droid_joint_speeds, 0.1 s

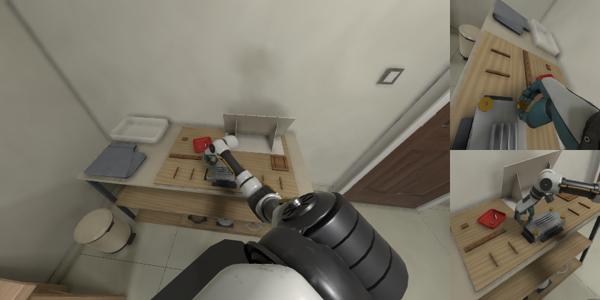R joints 21 21 78 34 -65 -24, 542 -351 78, 0 0 -100, 95 30 0, 15, tips 13 33 123, 24 63 125, 6 63 124, -10 40 62, -21 39 56. Torso joints 456. Base. Head -39 45. Camera 55 -57 760, 54 -44 -71, -63 -78 0

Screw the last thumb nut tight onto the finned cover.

[-0.10, -0.45, 0.05, -1.68, 0.05, 2.08, 1.00, 0.000, 0.000, 0.000, 0.000, 0.000, 0.000, 0.000, 0.000, 0.000, 0.001, -0.001, -0.017, -0.004, -0.001, -0.013, 0.000, 0.000, 0.000, 0.00, 0.00, 0.00]
